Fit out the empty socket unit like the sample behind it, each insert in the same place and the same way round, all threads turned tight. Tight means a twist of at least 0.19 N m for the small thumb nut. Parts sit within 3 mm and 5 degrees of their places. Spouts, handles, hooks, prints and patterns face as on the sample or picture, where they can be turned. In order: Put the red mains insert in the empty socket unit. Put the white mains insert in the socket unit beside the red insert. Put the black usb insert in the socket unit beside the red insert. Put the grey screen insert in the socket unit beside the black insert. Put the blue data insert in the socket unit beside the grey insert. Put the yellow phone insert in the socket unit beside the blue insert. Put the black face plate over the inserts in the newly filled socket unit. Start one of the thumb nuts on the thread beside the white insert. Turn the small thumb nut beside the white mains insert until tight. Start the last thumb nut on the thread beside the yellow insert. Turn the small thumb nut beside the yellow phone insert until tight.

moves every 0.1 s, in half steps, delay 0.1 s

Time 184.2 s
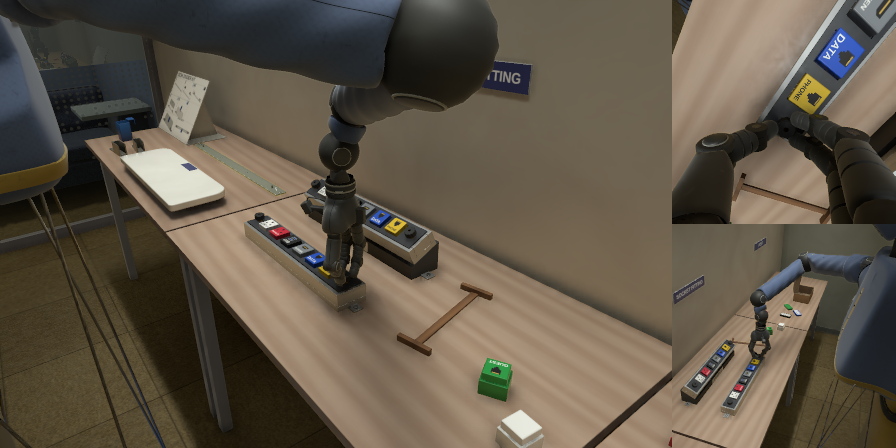C525 R498636473500600500549500587014t500481676i515518677m485517677e520513375

R497496501500592500500
R497498501500578500500e497508497
R499496502500554500500
hold
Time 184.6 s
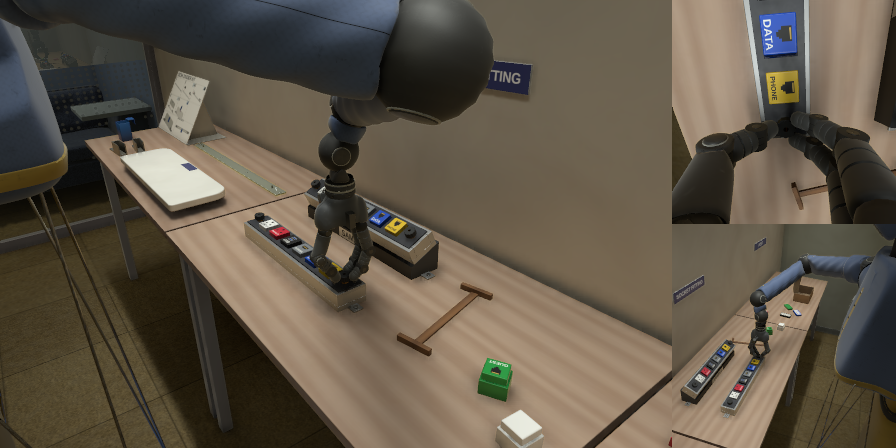C525 R497636474500600500592500539014t500481676i515518677m485517677e519516374

R500496500501506498500
hold
Rt500519492i500486495
Rt500509497i500493498m500494498
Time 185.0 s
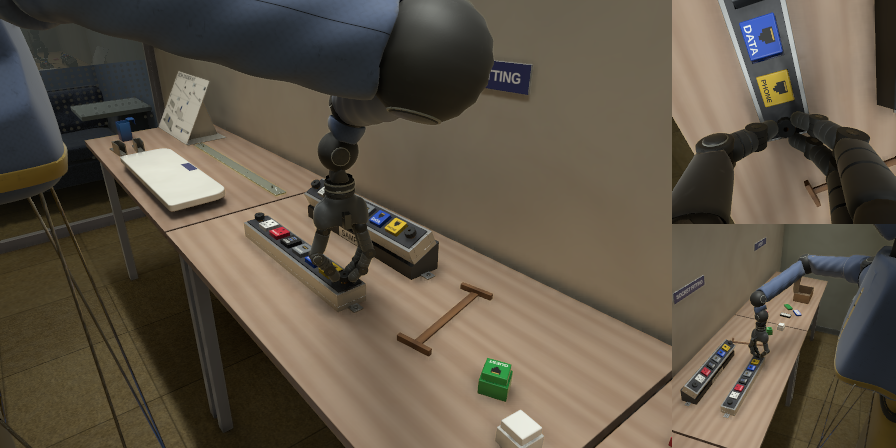C525 R498636474500600501596500528015t500480676i515518678m485517677e519516374

Rt500499500i500501500m500501500
Rt500499500i500502500m500502500
R498498499t500498500i500503500m500503500
Rt500498500i500503500m500503500
hold
Rt500499499i500501500
Rm500501500
